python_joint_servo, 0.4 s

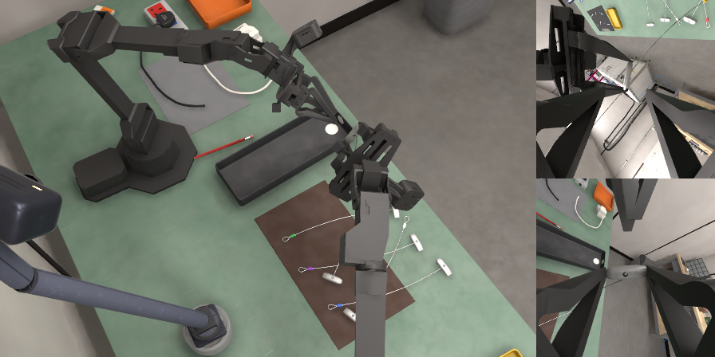R joints 58 26 52 8 39 116, 394 102 339, 39 80 -45, 68 8 73, 44. L joints 40 -17 102 23 34 16, 370 150 371, 52 -73 -44, 43 67 -60, 46. Camera 28 -349 1217, 18 45 -87, 89 -46 -5
right.servo_j([1.016, 0.462, 0.903, 0.140, 0.681, 2.024])
right.gripper.move(0.044)
left.servo_j([0.700, -0.304, 1.781, 0.402, 0.599, 0.282])
left.gripper.move(0.046)

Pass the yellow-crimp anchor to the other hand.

right.gripper.move(0.034)
left.servo_j([0.716, -0.262, 1.791, 0.399, 0.523, 0.241])
left.gripper.move(0.034)
